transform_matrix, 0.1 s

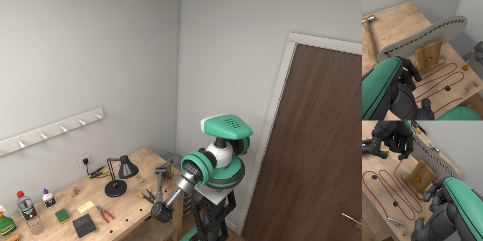R 301 -37 134, 3 13 -99, 91 40 8, 22, tips 17 20 107, 17 71 108, 6 43 75, -10 40 67, -21 39 60. L 340 103 122, -26 -45 -85, -96 17 21, 23, tips 17 -20 107, 17 -71 108, 6 -44 75, -10 -40 66, -21 -39 60. Base. Camera -566 968 1406, 58 -62 -52, -72 -70 3
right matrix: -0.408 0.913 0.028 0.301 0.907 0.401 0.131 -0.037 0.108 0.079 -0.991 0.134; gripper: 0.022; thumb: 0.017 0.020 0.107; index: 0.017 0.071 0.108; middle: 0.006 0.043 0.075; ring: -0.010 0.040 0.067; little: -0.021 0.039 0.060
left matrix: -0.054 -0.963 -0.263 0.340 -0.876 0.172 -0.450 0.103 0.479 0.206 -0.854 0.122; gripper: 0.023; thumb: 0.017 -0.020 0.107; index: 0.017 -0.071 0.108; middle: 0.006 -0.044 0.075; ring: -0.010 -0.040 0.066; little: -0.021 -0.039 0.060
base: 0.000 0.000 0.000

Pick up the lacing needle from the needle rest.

right matrix: -0.455 0.885 0.100 0.293 0.886 0.439 0.147 -0.023 0.087 0.156 -0.984 0.117; gripper: 0.009; thumb: 0.018 0.030 0.107; index: 0.018 0.061 0.108
left matrix: -0.047 -0.974 -0.223 0.339 -0.853 0.156 -0.498 0.101 0.520 0.167 -0.838 0.109; gripper: 0.011; thumb: 0.018 -0.030 0.107; index: 0.018 -0.066 0.108
